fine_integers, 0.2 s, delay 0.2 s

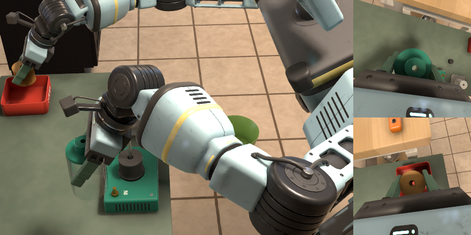R 799 -259 902, 60 0 -80, 0 -100 0, 53. L 609 235 1053, 54 -2 -84, -5 -100 -1, 68. Base. Camera 505 934 1786, -8 -74 -67, -99 11 0
79934,-25872,90182,-29817,51,-9858,5311,60949,23505,105315,30076,-802,8762,6844,0,0,0

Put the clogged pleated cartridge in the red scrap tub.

80026,-25801,89632,-29816,42,-9871,4826,60905,23531,105342,30073,-801,8761,6241,-4,7,1
